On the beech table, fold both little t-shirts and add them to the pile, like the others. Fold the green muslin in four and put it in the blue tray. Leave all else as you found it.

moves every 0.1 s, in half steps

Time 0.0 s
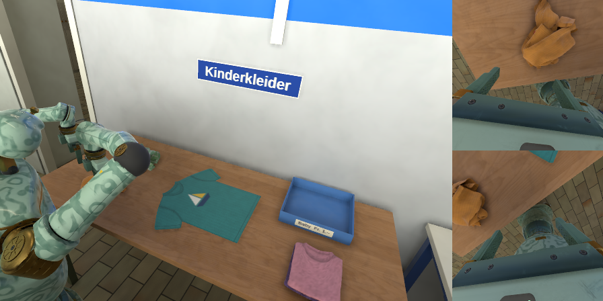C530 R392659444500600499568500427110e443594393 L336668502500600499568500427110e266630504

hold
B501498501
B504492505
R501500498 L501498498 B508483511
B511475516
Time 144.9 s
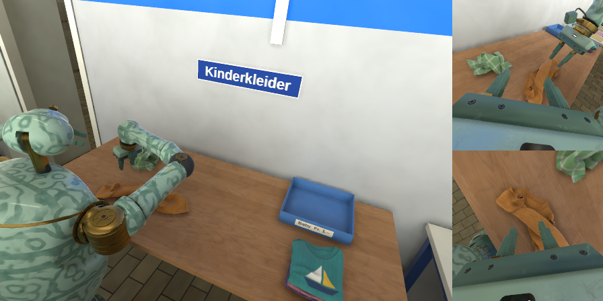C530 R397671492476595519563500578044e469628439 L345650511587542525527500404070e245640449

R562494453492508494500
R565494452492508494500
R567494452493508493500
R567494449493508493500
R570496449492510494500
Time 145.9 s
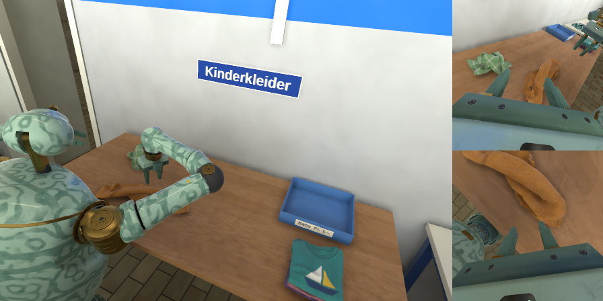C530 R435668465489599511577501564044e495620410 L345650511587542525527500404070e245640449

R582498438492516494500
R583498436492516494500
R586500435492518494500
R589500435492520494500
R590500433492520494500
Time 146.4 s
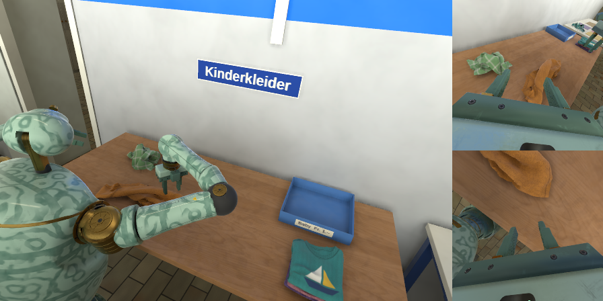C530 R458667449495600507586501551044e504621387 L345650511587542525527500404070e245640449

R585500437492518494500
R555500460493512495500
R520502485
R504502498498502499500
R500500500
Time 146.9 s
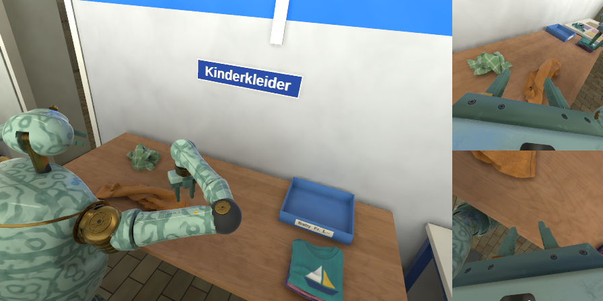C530 R470667440498600503590500543044e506623375 L345650511587542525527500404070e245640449

R500500500500498500492 L504500498499502502492
R501506506501490498500 L514508500499506509500
R501512513501482498500 L529518503497512518500
R500514517501478498500 L537522503495514521500
R500514517501476498500 L537522503498514520500
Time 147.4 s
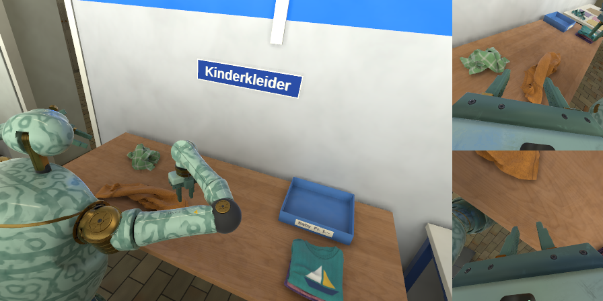C530 R470669443499600504585499553036e506624377 L351653512584552517519501402062e249637458

R500516514501476498500 L535520502500514522492
R498516513501478498500 L535522502498512520500
R499516516501478498500 L537524503498512520492
R499516516503478499500 L535522502500514522500
R499516516503478499500 L535522502500514522492
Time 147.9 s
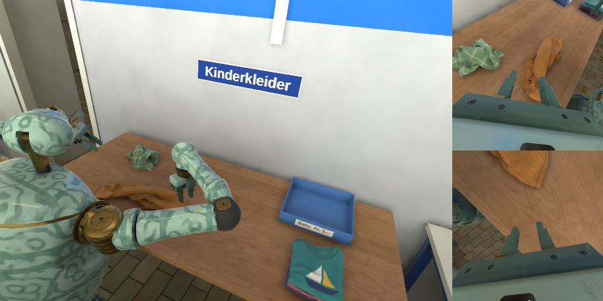C530 R469674447499600504572498570036e506627381 L360660513573568506506502400046e259634473

R497516515501478498500 L536522501499514519500e543480547
R497516515501480498500 L536524501499514519497
R497516518504480498500 L534524499501514520500
R497516515504480498500 L536526498501514520500
R497516515501480498500 L536524498501514520500
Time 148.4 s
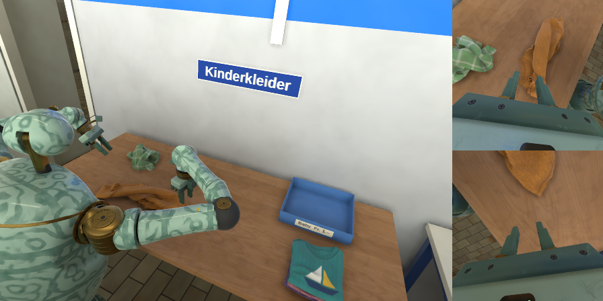C530 R469679452499600506556496582036e506631385 L370666513560580496492501400035e272629485

R496518517501480498500 L536524498502514518500
R496518517501480498500 L536526498502514518500
R497518515504480498500 L536526498502514518500
R496518517504480498500 L536524498502514518500
R494518515501480498500 L536526498502514518500
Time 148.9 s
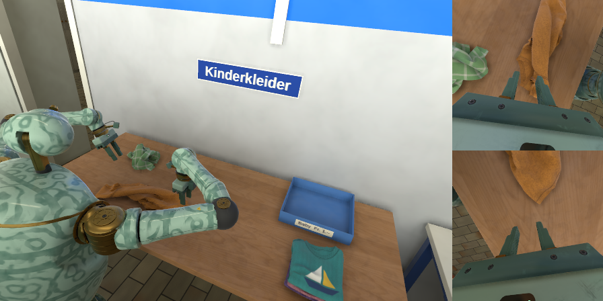C530 R468684456499600507540493592036e505634389 L380674513544589489478499402035e288626494

R494518515501480498500 L536528498502514518500
R496518517503482499500 L537528496503514517500
R493518517503482499500 L537526496505514518500
R493518517502482497500 L537528496505514518500
R493520517502482497500 L537528496503514517500
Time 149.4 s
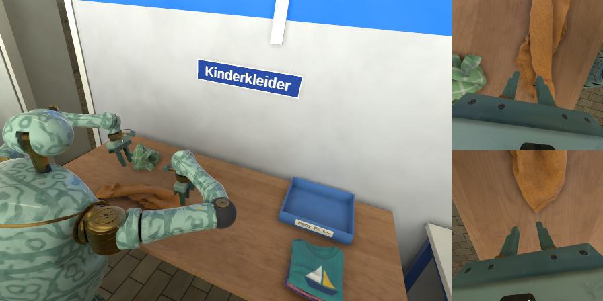C530 R466690461499600508522492597036e504638394 L390682512526596487466496406035e306625500

R493520517503482499500 L535528495503514517500
R493520517503482499500 L536528493505516518500
R491522516502482497500 L536530493505516518500e573498500
R491522516502482497500 L536530493503514517500e576500496
R491520516504482498500 L536530493504514515500
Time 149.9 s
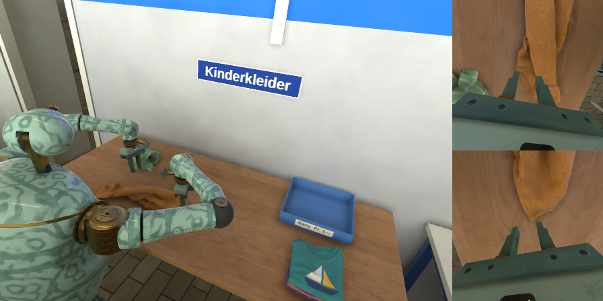C530 R464696466499600510505490599036e502643398 L400690511508599486453492412035e326626501

R490520518503482499500 L537532492506516516500
R490522518503484499500 L536530493506516516500
R493520517504486498500 L535528492504514515500
R493512510501490498500 L521518495503510509500
L507504497
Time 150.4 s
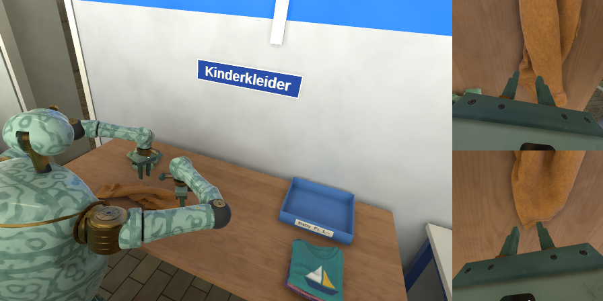C530 R462701470499599512492488599036e501647401 L409697510493599489444487418035e344629498

R498498499
hold
R501502498 L500502500501500498495
R499512497500492500500 L503518502
R497522498500486500500 L505534506500502500500
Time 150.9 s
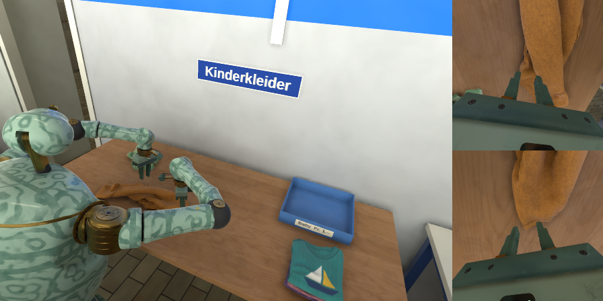C530 R462702470499599512489488599036e501648401 L409699510493599490443488419030e344630498

R498528499500484500500 L508540506500504500500
R498526499500486500500 L507538505500504500500
R498522499501490498500 L503532502
R498520499501494498500 L500528500500502500500
R498520499 L499524497
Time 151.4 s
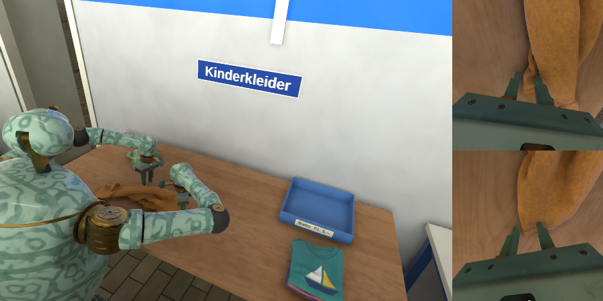C530 R462709470498599511478488597036e500652401 L410709511492599490441487420030e347637497

R500518500 L499522497
R500516500 L499518497
R498514499 L498516496
R498514499 L498514496
R500514500 L498514499
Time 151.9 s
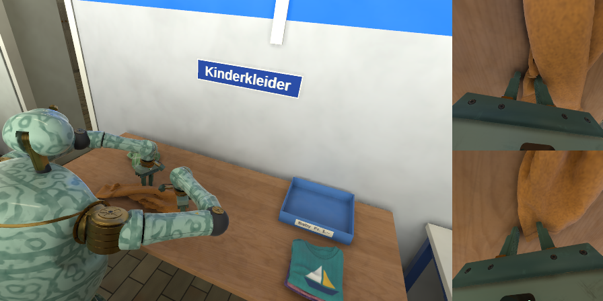C530 R462714470498599511478488597036e499655401 L410714511492599490441487420030e347641497

hold
R499502497
hold
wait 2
R498502503499500502492 L498504496500500500492
R497502508 L496504495
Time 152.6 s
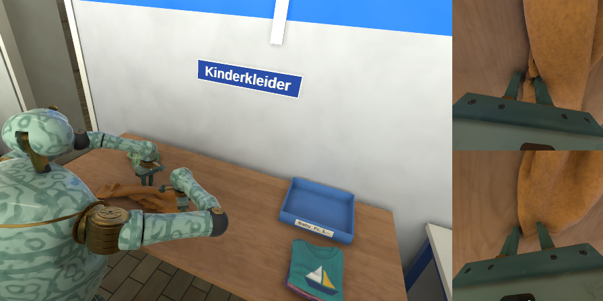C530 R462715470498599511478489597029e499655401 L410715510493599491441488420021e347641497

R498502510502500501492 L496504495500500500492
R499502509 L496504495
R498500506501500498492 L496502495500500500495
hold
R499500502500500500494 L499504502500500500497
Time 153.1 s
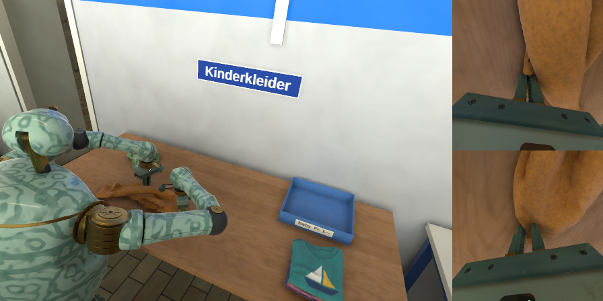C530 R461715472498599511477489597014e499655402 L410715509493599491441488420006e346641497

hold
R500500500502500501497
hold
R500500500500500500497 L500504500500500500497
hold
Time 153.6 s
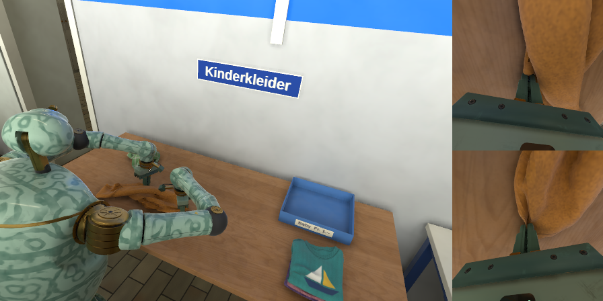C530 R461715472497599512478488597003e499656402 L410715509493599490441488420003e346641497

hold
R503482499497502501500 L499484502501494498500
R503464502496506502500 L499466502502488494500e485470507
R503452502496506502500 L502454501503486492500
R503450502497506501500 L502450501503484492500
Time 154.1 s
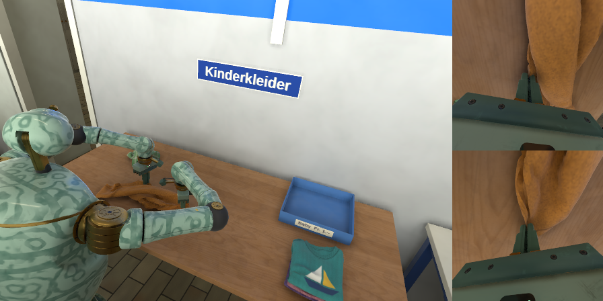C530 R462707472496599510481490598003e499652403 L410708510497600492447492416003e344636498

R507452505497508501500 L503450502503482492500
R507452507499508502500 L502450504501482491500
R509448508502510501500 L503446507501482491500
R513444509503510499500 L504444508504480491500
R518442513504510501500 L508442510504478491500
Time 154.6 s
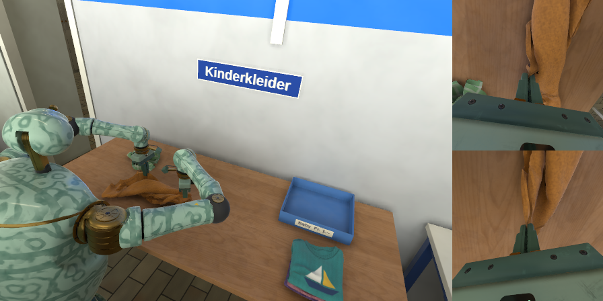C530 R465693475497599511489489599003e500644404 L411693512507600495463498407003e338627499

R520440516506510502500 L508440513505476489500
R525440520509512501500 L510438517505474489500
R527438521512512501500 L511438520505474489500
R530436523513512502500 L512436521505472486500e490460493
R532436524514512500500 L513436524505472486500
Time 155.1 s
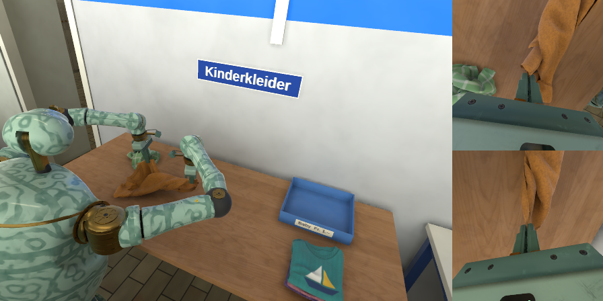C530 R472677481497598521500479598003e500637403 L414677517518598503487506401003e334618498

R532438527514512500500 L512436525506472487500
R532438527514512500500 L513438524506472487500
R532438527515512503500 L515438525505474486500
R531440526515510503500 L515440525505476486500
R529442525513510502500 L513442524505476486500
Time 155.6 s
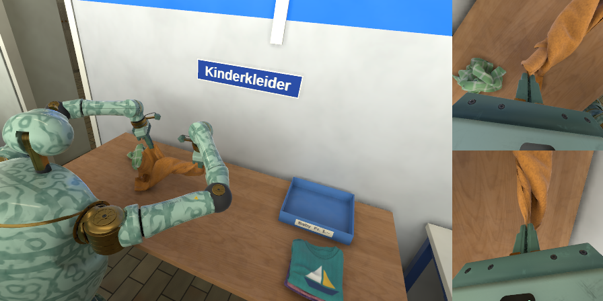C530 R481660489497594533511467594003e500631403 L418660524528595513513510401003e333610496

R528444527513510502500 L513446524504476488500
R526446525512508501500 L513448524504478488500
R525450524512508501500 L512450521504478488500
R525450524510508502500 L512450521504480488500
R525450524510508502500 L511450522504480488500
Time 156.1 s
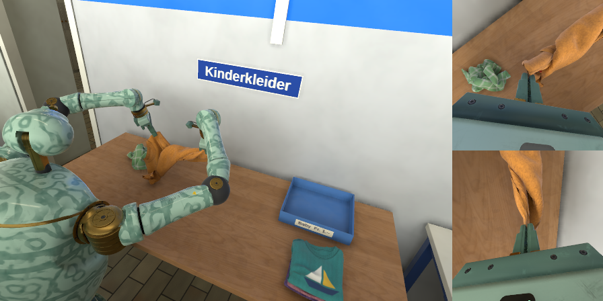C530 R488646496498591542519459589003e498627406 L421647530535591522534510406003e335605493

R523450526510508502500 L513452524502480487500e509478487
R523450523512508501500 L513452524502482487500
R523452523512508501500 L513452524502482487500
R523452526510506502500 L513454524503482485500
R523454526510506502500 L514456522503482485500
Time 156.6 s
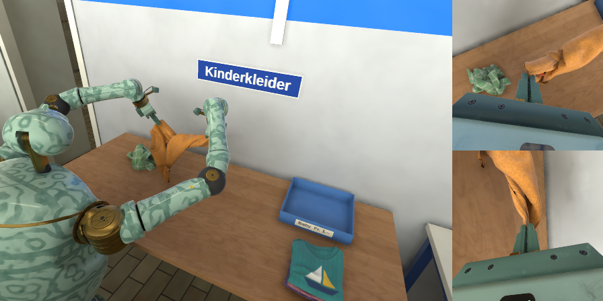C530 R494634503499586551525451584003e495622411 L425634537541586531551506414003e338601490

R523456526510508502500 L513456524502482487500
R522454525510506502500 L513456524502484487500
R522456525510506502500 L515458525503484485500
R522456528510506502500 L513460526501484484500
R522458528510506502500 L515460525500484486500
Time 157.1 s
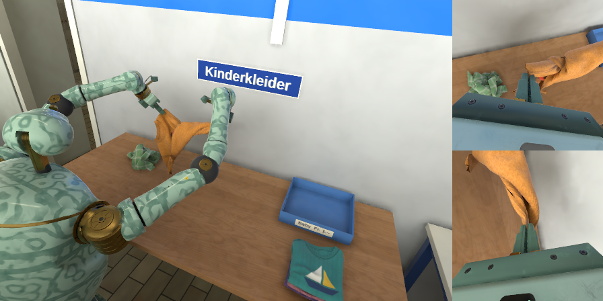C530 R500623510499582557531446578003e489616417 L429624544546580537562500422003e343599488

R522458528510506502500 L515462525500486486500
R521462526509504501500 L514464522502488487500
R511476515506502499500 L507478515501492491500
R504490505 L501490506
hold
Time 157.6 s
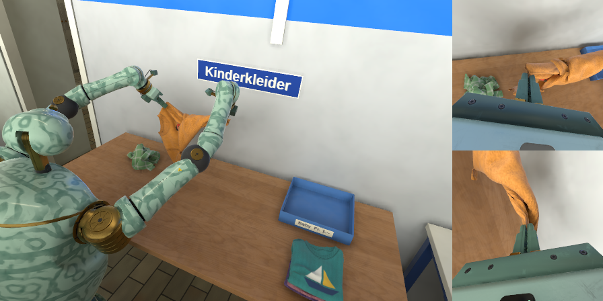C530 R504616515500579562534442574003e481610423 L431617549550576542569494428003e348599486

hold
hold
hold
hold
hold
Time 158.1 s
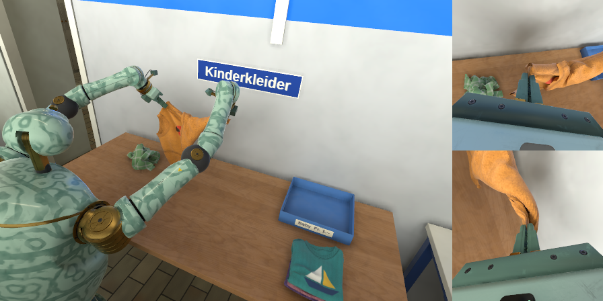C530 R504616515500579562534442574003e481610423 L431617549550576542569495428003e348599486

hold
hold
hold
hold
hold
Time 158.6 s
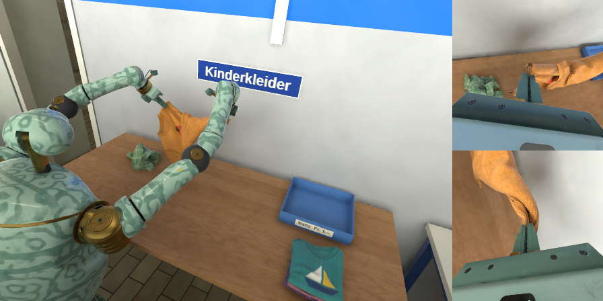C530 R504616515500579562534442574003e481610423 L431617549550576542569495428003e348599486

hold
hold
hold
hold
hold
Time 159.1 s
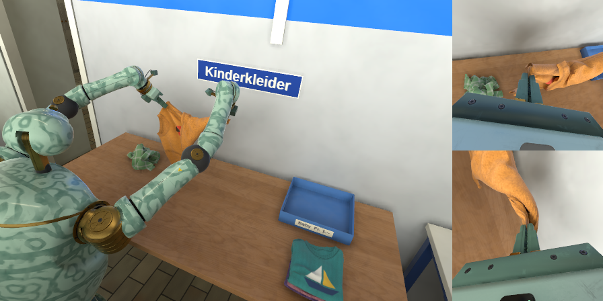C530 R504616515500579562534442574003e481610423 L431617549550576542569495428003e348599486

hold
hold
hold
hold
hold
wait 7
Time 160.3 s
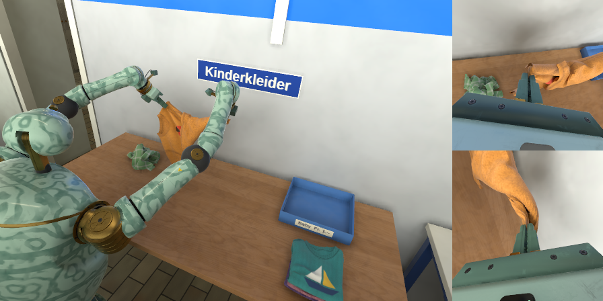C530 R504616515500579562534442574003e481610423 L431617549550576542569495428003e348599486

R492480487508500498500 L495498487
R484460477516498494500 L491498474503498499500
R482452470519498494500 L487496469
R481452472521498495500 L487498469e467480499
R481456475518496495500 L487500474e469480496
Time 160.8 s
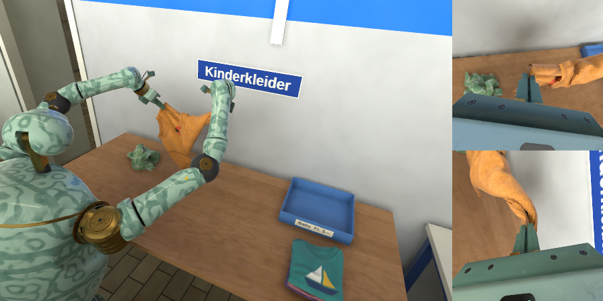C530 R501607510503570572530431566003e490613414 L429617543550575543569496428003e341596486

R482456473518496495500 L488500472500500500500
R481454472519496494500 L486498471
R481454472519496494500 L487496469
R481454475519496494500e517500465 L489498470501500498500
R483454476519498494500 L488500472
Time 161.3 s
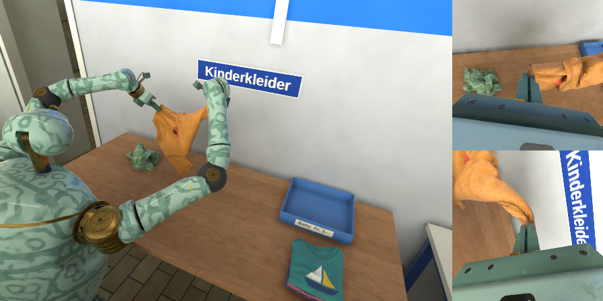C530 R496595504504556583524419554003e496614405 L427617535550574544569496428003e333591486

R482454473519498494500 L488500472
R482454473518496495500 L488498472
R482454473518496495500 L488498472502500501500
R484456474516498494500 L489500473
R487472484511498495500 L493498483
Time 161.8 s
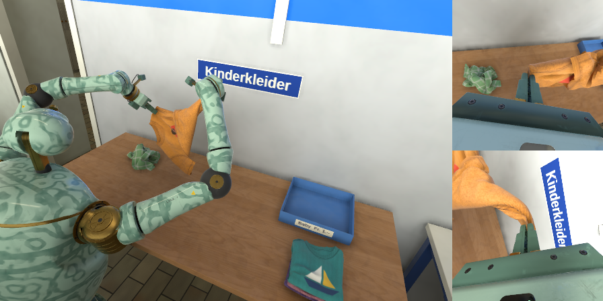C530 R492583497504542591519410540003e499614399 L424618528550574545569497428003e327588484

hold
hold
hold
hold
R499498497
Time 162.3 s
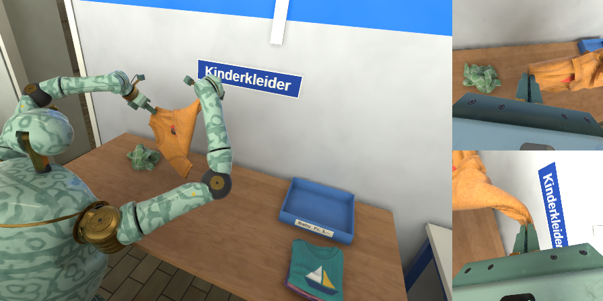C530 R491582496504540591518410539003e499614398 L423617528550574545569496428003e327588484

hold
hold
hold
hold
hold
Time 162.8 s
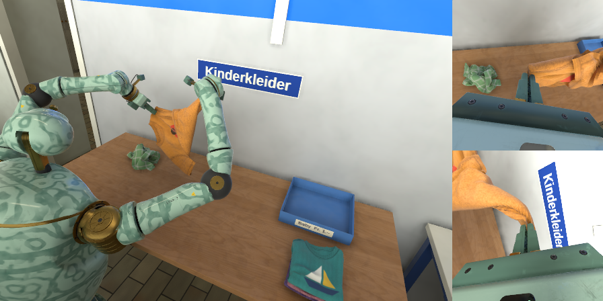C530 R491582496504540591518410539003e499614398 L423617528550574545569496428003e327588484

hold
hold
hold
hold
hold
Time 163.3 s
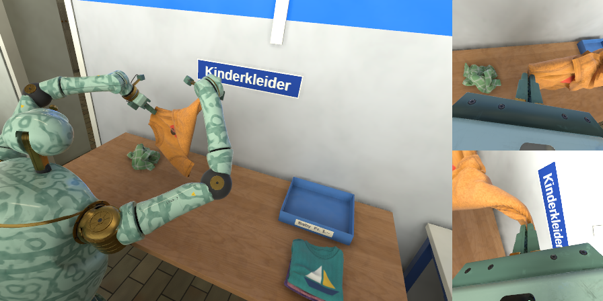C530 R491582496504540591518410539003e499614398 L423617528550574545569496428003e327588484

hold
hold
hold
hold
hold
hold
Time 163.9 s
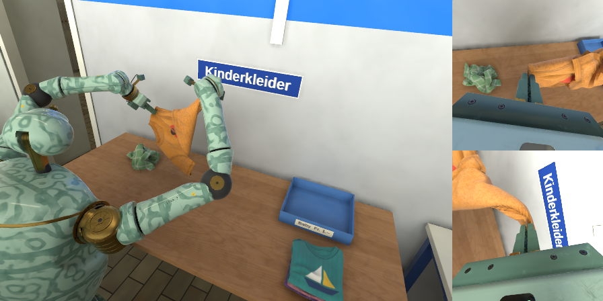C530 R491582496504540591518410539003e499614398 L423617528550574545569496428003e327588484

hold
hold
hold
hold
hold
hold
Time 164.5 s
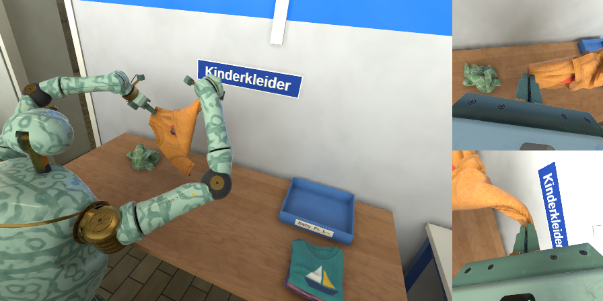C530 R491582496504540591518410539003e499614398 L423617528550574545569496428003e327588484

R491440482 L491440482
R484392467 L485392465e499460463
R483414469 L484414467e502468470
R496486495 L496488495e505496496
R529610557 L528612558500500500500e513546538
